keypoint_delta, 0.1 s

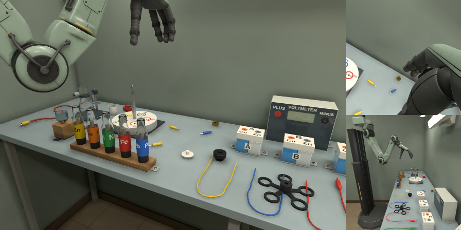R -73 37 737, 0 100 0, 54 0 84, 115, tips 19 -13 148, 27 125 149, 5 126 150, -16 126 145. Base. Camera 427, 0 37 93, 100 1 0

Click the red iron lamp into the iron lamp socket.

R502502503499499499499500499 B482500500
